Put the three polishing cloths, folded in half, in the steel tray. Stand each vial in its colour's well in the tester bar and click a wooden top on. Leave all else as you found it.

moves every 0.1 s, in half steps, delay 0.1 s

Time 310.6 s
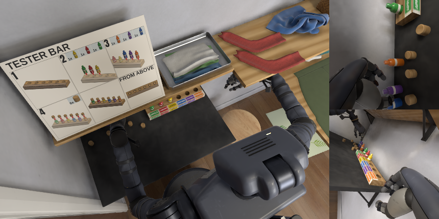C564 R593754408449585491414450513010t515529624i515565625m506543574r490540566l479539560e659724337 L437750353442580516473500404022t515479624i515427626m506456574r490460566l478461559e475751259

L470508523
L468510521
L472516516
L478524511
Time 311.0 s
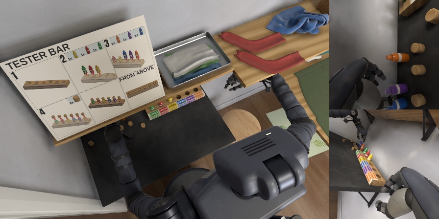C564 R593754408449585491414450513010t515529624i515565625m506543574r490540566l479539560e659724337 L429752359442580516473500404022t515479624i515427626m506456574r490460566l478461559e471748263

L480528507
L481526505e504502502
L485522504
L490516503
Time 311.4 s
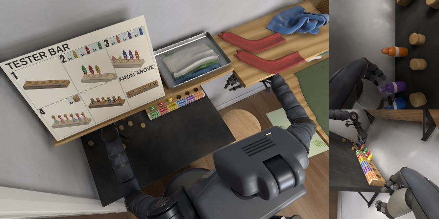C564 R593754408449585491414450513010t515529624i515565625m506543574r490540566l479539560e659724337 L425758361442580517473500404022t515479624i515427626m506456574r490460566l478461559e471748263

L493508501
hold
hold
Lt500499500i500503500
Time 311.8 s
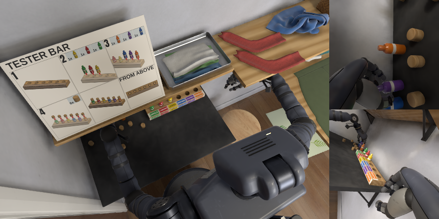C564 R593754408449585491414450513010t515529624i515565625m506543574r490540566l479539560e659724337 L424760361442580517473500404022t515479624i515427626m506456574r490460566l478461559e471748263

Lt500496500i500506500
Li500506500
Lt500496500i500506499
Lt499497500i500506499
Lt499497500i500505500
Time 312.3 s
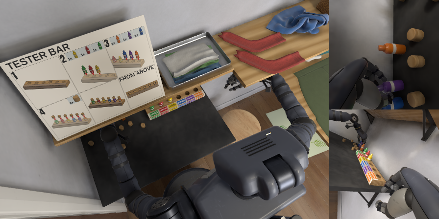C564 R593754408449585491414450513010t515529624i515565625m506543574r490540566l479539560e659724337 L424760361442580517473500404014t515475624i515434625m506456574r490460566l478461559e471748263

Lt500496500i500499500
Lt501497499i501502499
Lt501494499i501507498m500500498r500500498l501500498
Lt501491498i501512497m500500497r500500497
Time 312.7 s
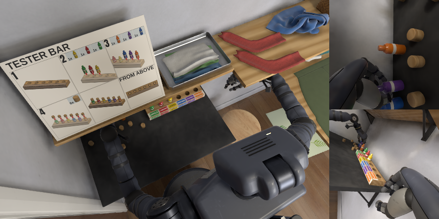C564 R593754408449585491414450513010t515529624i515565625m506543574r490540566l479539560e659724337 L424760361442580517473500404012t515473624i516435625m506456574r490460566l478461559e471748263

Lm500500497r500500497l501499497
Lt501489497i502511497m500500497r500500497
Lm500500497r500500497l501500498
Lm500500497r500500497l500500498
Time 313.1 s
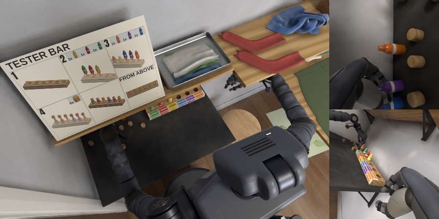C564 R593754408449585491414450513010t515529624i515565625m506543574r490540566l479539560e659724337 L424760361442580517473500404011t515473624i515437625m506456570r490460562l479460556e471748263

Lm500500497r500500497l500500498
hold
Li501511497m500500497r500499497l500499498
hold
Lm500500497l500499498
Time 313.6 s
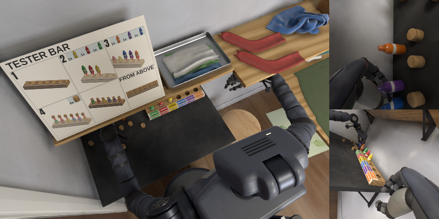C564 R593754408449585491414450513010t515529624i515565625m506543574r490540566l479539560e659724337 L424760361442580517473500404011t515472624i516436625m506456565r490459558l478459553e471748263

hold
L503490497m500499498r500499499l500499499
L508476494
L517462486
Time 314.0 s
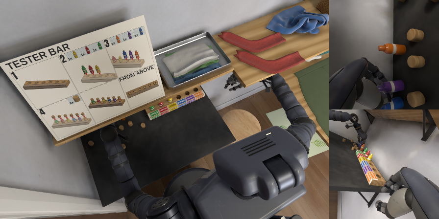C564 R593754408449585491414450513010t515529624i515565625m506543574r490540566l479539560e659724337 L424759361442580517473500404011t515472624i515436625m506455563r490459557l478459551e471748263

L529456478r499498499
L545464476
L556476477
L564486483
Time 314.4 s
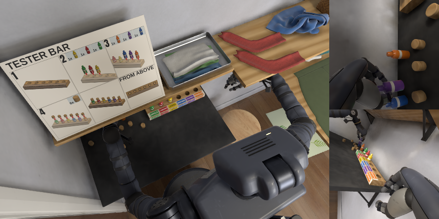C564 R593754408449585491414450513010t515529624i515565625m506543574r490540566l479539560e659724337 L430751356442580517472500404011t515472624i515436625m506455562r490457556l478458551e472749261

L568492488
L569496495
L569496505500502500500e514504498
L567496514500506500500e503500503
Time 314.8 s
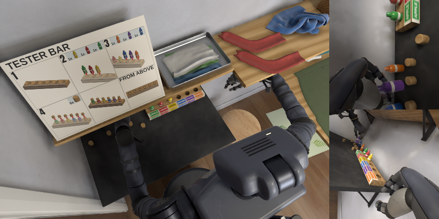C564 R593754408449585491414450513010t515529624i515565625m506543574r490540566l479539560e659724337 L445749354442580517472500404011t515472624i515436625m506455562r489457556l478458551e478752259

L565498521500508500500e499498511
L566498526499510498500e490494516
L566498529499510498500e497496521
L564498527500508500500e496496524
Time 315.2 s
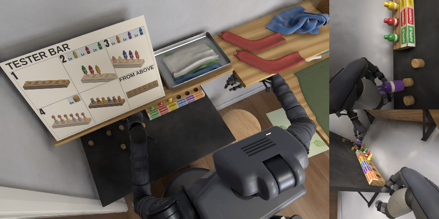C564 R593754408449585491414450513010t515529624i515565625m506543574r490540566l479539560e659724337 L462748359443580520466500406011t515472624i515436625m506455562r489457556l478458551e478751262

L567498527500508500500e494494524
L566498529500510500500e488488526
L566498529502510499500e489488527
L563498528502510499500e490488532
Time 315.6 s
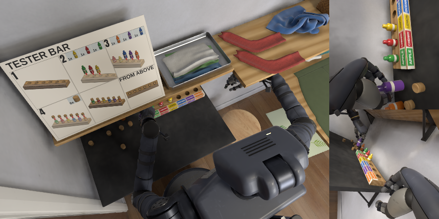C564 R593754408449585491414450513010t515529624i515565625m506543574r490540566l479539560e659724337 L477748365444579524460500408011t515472624i515436625m506455562r489457556l478458551e476749268

L564498530499510498500e493488535
L566500529499510498500e494484539
L564500530502508499500e487480540
L563500531502508499500e482474544
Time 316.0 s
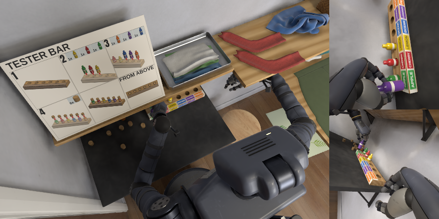C564 R593754408449585491414450513010t515529624i515565625m506543574r490540566l479539560e659724337 L490747371446580527454500411011t515472624i515436625m506455562r489457556l478458551e475747275

L563500531499510498500e483470548
L564500530500510497500e502478546
L564500530502508499500e522490539
L564500530500508500500
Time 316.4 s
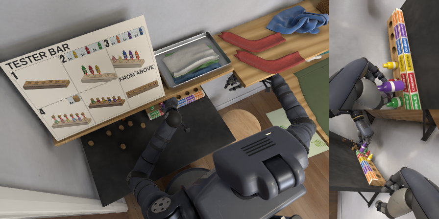C564 R593754408449585491414450513010t515529624i515565625m506543574r490540566l479539560e659724337 L506748379449580532448500415011t515472624i515436625m506455562r489457556l478458551e475741287

L563498531500508500500
L563500531502510499500
L563500531502510499500
L562500534500508497500e526480538
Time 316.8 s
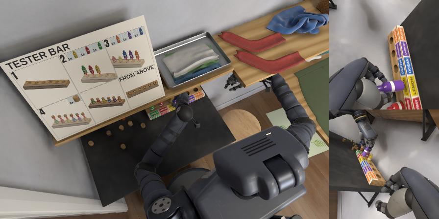C564 R593754408449585491414450513010t515529624i515565625m506543574r490540566l479539560e659724337 L520748386451580535442500418011t515472624i515436625m506455562r489457556l478458551e484739295

L559500536500508497500e510464549
L552502543e502454553
L542504551500502500500e507448555
L528506552e507450549
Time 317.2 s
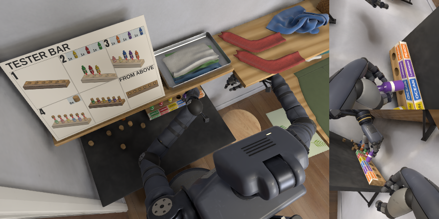C564 R593754408449585491414450513010t515529624i515565625m506543574r490540566l479539560e659724337 L532748394453580537439501421011t515472624i515436625m506455562r489457556l478458551e486732303

L514510548e502458537
L504510539e501468526
L498510525e497478515
L497506513e496488508
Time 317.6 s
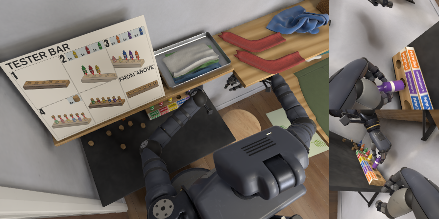C564 R593754408449585491414450514010t515529624i515565625m506543574r490540566l479539560e659724337 L536751405453580537439500421011t515472624i515436625m506455562r489457556l478458551e487722313

hold
hold
L500500500
L500502500503500500500e493492504
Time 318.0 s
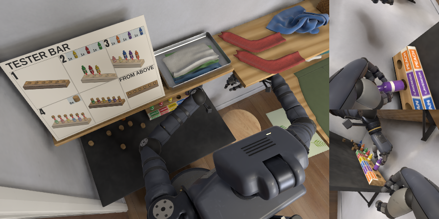C564 R593754408449585491414450513010t515529624i515565625m506543574r490540566l479539560e659724337 L536751406453580537439501421011t515472624i515436625m506455562r489457556l478458551e487721314

L502506499e491488505
L502508499e493490504
L500508500e494492505
L499508498e491490505
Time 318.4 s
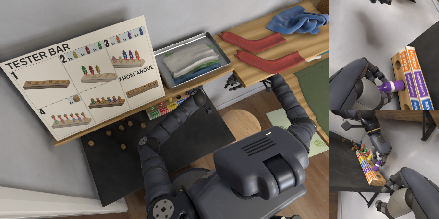C564 R593754408449585491414450513010t515529624i515565625m506543574r490540566l479539560e659724337 L536753406453580538439501421011t515472624i515436625m506455562r489457556l478458551e485719314

L499508498e493490504
Le495490504
hold
L500500500
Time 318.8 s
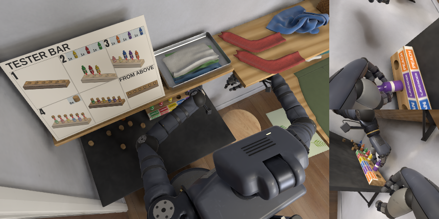C564 R593754408449585491414450513010t515529624i515565625m506543574r490540566l479539560e659724337 L536754406453580538439502421011t515472624i515436625m506455562r489457556l478458551e484717315

hold
hold
L500502500e497494503
L500506500e494490505
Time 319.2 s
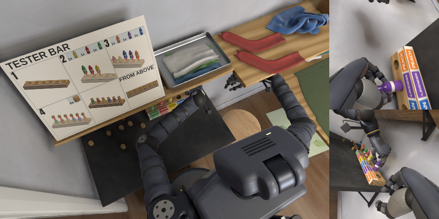C564 R593754408449585491414450513010t515529624i515565625m506543574r490540566l479539560e659724337 L536754406453580538439501421011t515472624i515436625m506455562r489457556l478458551e484716316

L499508498e494490505
L499510498e495492504
L500512500e497490505
L500512500e498492504
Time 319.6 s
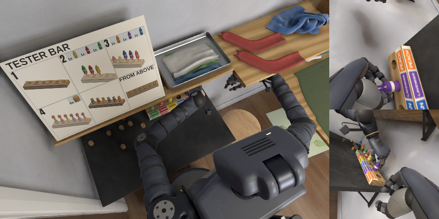C564 R593754408449585491414450513010t515529624i515565625m506543574r490540566l479539560e659724337 L536757406453580538439501421011t515472624i515436625m506455562r489457556l478458551e483714317

L500508500e498490504
L500504500e497488505
L500502500e498492504
hold
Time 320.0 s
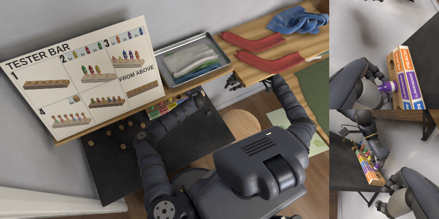C564 R593754408449585491414450513010t515529624i515565625m506543574r490540566l479539560e659724337 L536758406453580538439502421011t515472624i515436625m506455562r489457556l478458551e482713317

hold
L499502498t501495499i501506498
Lt501500500i500501500
Lt500502500i500499500
Lt500503500i500497500
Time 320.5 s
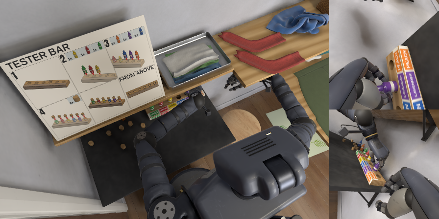C564 R593754408449585491414450513010t515529624i515565625m506543574r490540566l479539560e659724337 L536758406453580538439502421013t515473624i515435625m506455562r489457556l478458551e482712317

Lt500504500i500496500
Lt500505500i500494500m500501503r500501502l500501501
Lt500503500i500495500m500501506r501504503l501502505
Lr500501505l500501503
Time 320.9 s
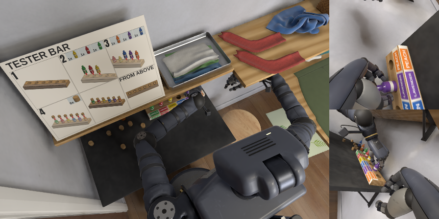C564 R593754408449585491414450513010t515529624i515565625m506543574r490540566l479539560e659724337 L536758406453580538439501421021t515478624i515429625m506456565r490459558l478459553e482712317

Lm500500506r500501503l501502503
Lm500500506r500499505l501502503
hold
Lr500499503
